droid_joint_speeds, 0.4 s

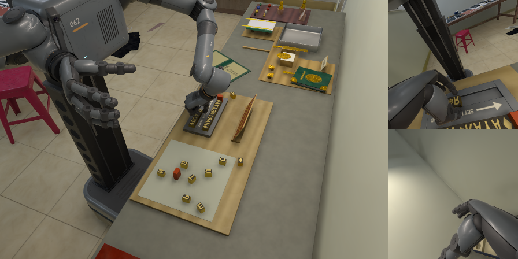R joints -38 95 63 140 -143 59 -21, 514 -279 522, 89 43 -12, 44 -90 4, 96, tips 17 -13 122, 29 106 123, 6 107 125, -18 107 121. L joints 44 52 -66 109 91 -93 -89, 390 164 44, 3 24 -97, 90 41 13, 16, tips 17 -24 123, 25 -68 125, 6 -44 68, -13 -41 60. Torso joints 713. Camera 864 -556 849, -39 56 -73, 85 53 -5

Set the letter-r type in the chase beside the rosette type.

[0.00, 0.00, 0.00, 0.00, 0.00, 0.00, 0.00, 0.00, 0.000, 0.000, 0.000, 0.000, 0.000, 0.000, 0.000, 0.000, 0.000, 0.000, 0.000, 0.000, 0.02, 0.03, 0.04, 0.06, 0.05, -0.04, 0.04, 0.80, 0.000, 0.000, 0.000, 0.001, -0.003, 0.002, 0.000, 0.000, 0.000, 0.000, 0.000, 0.000, 0.000]
